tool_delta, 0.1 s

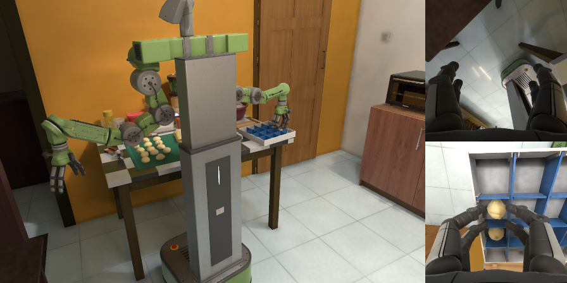R 438 696 1894, 0 100 0, -85 0 -53, 36, tips 19 -27 147, 18 25 147, -18 25 147, -18 -25 147. L -642 615 1092, 0 100 0, 21 0 98, 126, tips 18 74 147, 18 -74 147, -18 -74 147, -18 74 147. Base. Camera 754, -2 39 92, 100 4 0

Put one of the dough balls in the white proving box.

R489522475500500498548t500476500i500526500m500526500r500474500 L500500500
